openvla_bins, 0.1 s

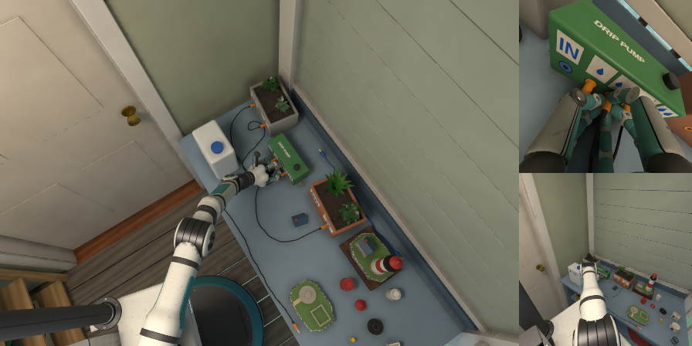R 71 -19 1527, 72 -26 64, 37 93 -4, 12, tips 0 -15 145, 18 -6 145, 8 12 145, -7 11 144, -12 -5 144. Base. Camera 1474, -4 -32 -95

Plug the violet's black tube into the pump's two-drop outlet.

128 128 128 128 128 128 49 128 127 128 128 128 128 129 129 129 127 129 129 126 128 129 128 128 128
